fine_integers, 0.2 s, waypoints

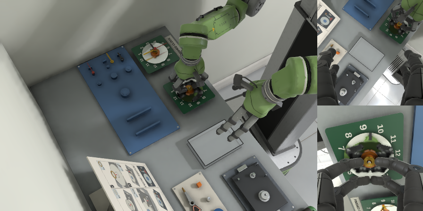R 368 -58 36, 0 0 -100, 100 0 0, 18, tips 18 -18 131, 18 16 131, -18 7 128, -18 -8 127. L 346 164 212, 31 -29 -91, -71 -70 -2, 126, tips 18 74 147, 18 -74 147, -18 -74 147, -18 74 147. Base. Camera 718 499 1054, -20 -45 -87, -92 39 1
36772,-5835,3572,-22156,-22247,-31,1764,1837,-1793,13093,1842,1571,13120,-1842,750,12759,-1842,-788,12745,34629,16411,21231,27046,-11318,6027,12610,1842,7401,14657,1842,-7409,14653,-1842,-7409,14653,-1842,7409,14653,0,0,0

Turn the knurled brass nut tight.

37596,-5678,3627,-16228,-26867,-12,2462,1837,-2293,13093,1842,2071,13120,-1842,1450,12859,-1842,-1488,12845,34623,16404,21233,27047,-11317,6018,12610,1842,7402,14656,1842,-7409,14653,-1842,-7409,14653,-1842,7410,14652,12,-2,1
